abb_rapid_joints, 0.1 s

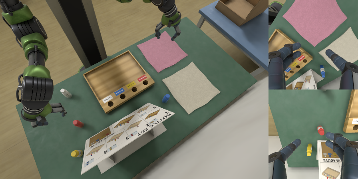R joints 1 12 96 -40 -97 -110, 544 -299 218, 0 0 -100, -17 99 0, 60, tips 0 -39 145, 12 38 146, -12 38 146. L joints 22 -12 126 -15 -76 -158, 399 380 238, 0 0 -100, 71 71 0, 60, tips 0 39 146, 12 -38 146, -12 -38 146. Torso joints 791. Base. Camera 821 -51 844, -34 19 -92, 47 88 1
T_ROB_R: MoveAbsJ [1.0,11.8,95.8,-39.6,-96.7,-109.6], vmax, fine, tool0;
T_ROB_R: g_MoveTo 59.6;
T_ROB_R: Set_thumb [0.0,-39.0,145.2];
T_ROB_R: Set_index [11.5,37.7,146.4];
T_ROB_R: Set_middle [-11.5,37.7,146.4];
T_ROB_L: MoveAbsJ [22.3,-11.8,125.5,-14.7,-76.3,-158.5], vmax, fine, tool0;
T_ROB_L: g_MoveTo 60.1;
T_ROB_L: Set_thumb [0.0,39.4,145.5];
T_ROB_L: Set_index [11.5,-37.8,146.5];
T_ROB_L: Set_middle [-11.5,-37.8,146.5];
Set_torso [791.5];
Set_base [0.0,0.0,0.0];

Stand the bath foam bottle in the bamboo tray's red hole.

T_ROB_R: g_MoveTo 59.9;
T_ROB_R: Set_thumb [0.0,-39.4,144.9];
T_ROB_R: Set_index [11.5,38.0,146.4];
T_ROB_R: Set_middle [-11.5,38.0,146.4];
T_ROB_L: MoveAbsJ [22.3,-11.8,125.5,-14.7,-76.4,-158.4], vmax, fine, tool0;
T_ROB_L: g_MoveTo 60.3;
T_ROB_L: Set_thumb [0.0,39.3,145.0];
T_ROB_L: Set_index [11.5,-38.8,146.5];
T_ROB_L: Set_middle [-11.5,-38.8,146.5];
Set_base [-1.9,-8.9,4.3];
